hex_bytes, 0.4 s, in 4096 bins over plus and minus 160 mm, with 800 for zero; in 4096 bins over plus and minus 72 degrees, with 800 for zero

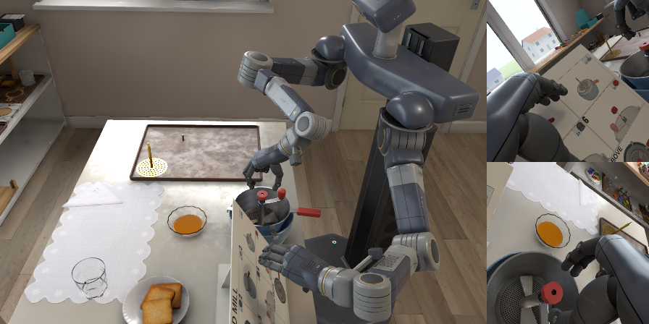R 72 779 914, 0 100 0, -98 0 21, 50, tips 15 14 124, 23 80 125, 6 79 125, -10 41 66, -22 39 59. L 116 771 610, -29 87 41, 70 48 -52, 96, tips 15 12 123, 21 -106 124, 4 -106 125, -13 -107 122, -28 -104 102. Base. Camera 992, 1 61 80, 100 -2 0

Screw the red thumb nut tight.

8028065C5800800800796800800800800800800800800800800800800800800800800800800800800800000800800800800800800800800800800800800800800800800800800
